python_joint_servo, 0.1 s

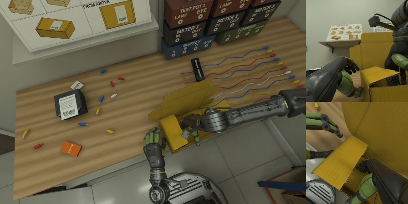R joints 83 27 -106 105 63 -66 81, 420 -38 832, -35 4 -94, 93 12 -35, 91, tips 13 -14 122, 20 92 126, 3 92 125, -12 93 121, -28 93 108. L joints -18 0 -9 111 -65 8 95, 452 87 868, 74 -52 -42, -61 -26 -75, 49, tips 8 -12 124, 21 -76 126, 4 -76 126, -12 -77 122, -28 -79 109. Torso joints 418. Base. Camera 309 168 1539, 41 -13 -90, -34 -94 -1
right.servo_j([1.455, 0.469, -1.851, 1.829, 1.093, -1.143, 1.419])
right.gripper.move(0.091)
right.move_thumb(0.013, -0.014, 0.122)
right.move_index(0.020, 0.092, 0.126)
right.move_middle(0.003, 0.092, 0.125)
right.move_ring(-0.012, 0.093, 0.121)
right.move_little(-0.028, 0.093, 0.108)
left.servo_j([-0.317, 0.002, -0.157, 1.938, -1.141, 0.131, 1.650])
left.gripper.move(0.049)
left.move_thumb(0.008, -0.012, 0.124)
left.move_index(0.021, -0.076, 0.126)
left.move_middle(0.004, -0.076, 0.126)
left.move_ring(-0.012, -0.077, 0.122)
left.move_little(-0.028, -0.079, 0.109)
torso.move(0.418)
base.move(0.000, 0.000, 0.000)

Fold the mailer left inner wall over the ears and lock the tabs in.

right.servo_j([1.436, 0.457, -1.859, 1.797, 1.121, -1.132, 1.392])
right.gripper.move(0.076)
right.move_thumb(0.015, -0.004, 0.124)
right.move_index(0.021, 0.096, 0.125)
right.move_middle(0.004, 0.098, 0.125)
right.move_ring(-0.013, 0.092, 0.121)
right.move_little(-0.028, 0.094, 0.108)
left.servo_j([-0.301, -0.008, -0.134, 1.896, -1.085, 0.266, 1.486])
left.gripper.move(0.061)
left.move_thumb(0.025, -0.001, 0.123)
